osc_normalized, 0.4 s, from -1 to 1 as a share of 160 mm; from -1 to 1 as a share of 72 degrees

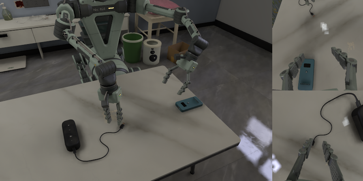R 776 -167 71, 11 3 -99, -66 -75 -10, 36. L 713 160 108, 8 -53 -85, -97 -22 5, 94. Camera 1332 -316 688, -71 32 -62, 40 92 2

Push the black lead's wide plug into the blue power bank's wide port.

[-0.023, 0.167, -0.081, 0.026, 0.035, -0.082, 0.38, 0.240, 0.501, -0.209, 0.051, -0.080, -0.104, -0.63]
